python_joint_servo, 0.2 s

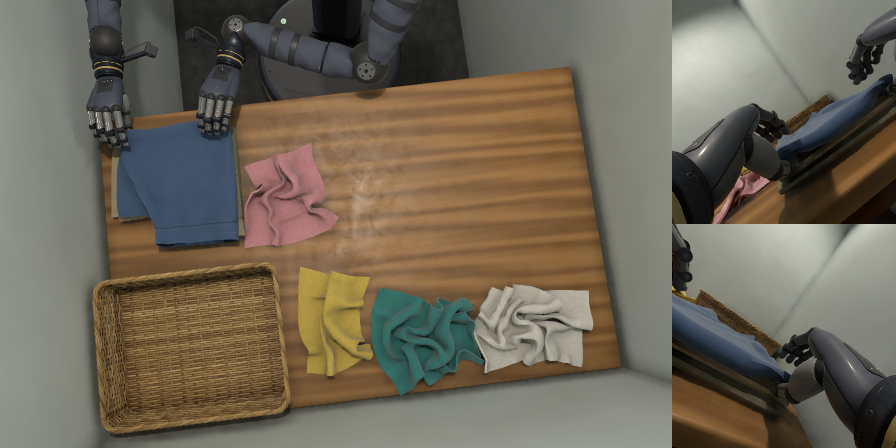R joints -5 58 -13 100 33 12 21, 572 -350 63, 76 27 -59, 55 20 81, 39, tips 15 20 125, 21 74 125, 4 74 125, -13 74 122, -28 76 109. L joints 43 -7 -92 87 -48 -93 88, 500 -167 64, 81 -1 -59, -59 1 -81, 42, tips 15 -18 124, 21 -74 125, 4 -75 125, -12 -75 122, -28 -77 109. Torso joints 639. Base. Camera 765 191 1169, -9 -2 -100, -22 98 0
right.servo_j([-0.084, 1.009, -0.222, 1.744, 0.575, 0.204, 0.372])
right.gripper.move(0.039)
right.move_thumb(0.015, 0.020, 0.125)
right.move_index(0.021, 0.074, 0.125)
right.move_middle(0.004, 0.074, 0.125)
right.move_ring(-0.013, 0.074, 0.122)
right.move_little(-0.028, 0.076, 0.109)
left.servo_j([0.743, -0.129, -1.602, 1.513, -0.843, -1.623, 1.539])
left.gripper.move(0.042)
left.move_thumb(0.015, -0.018, 0.124)
left.move_index(0.021, -0.074, 0.125)
left.move_middle(0.004, -0.075, 0.125)
left.move_ring(-0.012, -0.075, 0.122)
left.move_little(-0.028, -0.077, 0.109)
torso.move(0.639)
base.move(0.000, 0.000, 0.000)

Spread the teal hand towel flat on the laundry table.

right.gripper.move(0.040)
right.move_thumb(0.015, 0.019, 0.125)
right.move_index(0.021, 0.075, 0.125)
right.move_middle(0.004, 0.075, 0.125)
right.move_ring(-0.013, 0.075, 0.122)
right.move_little(-0.028, 0.077, 0.109)
left.gripper.move(0.041)
left.move_thumb(0.015, -0.019, 0.124)
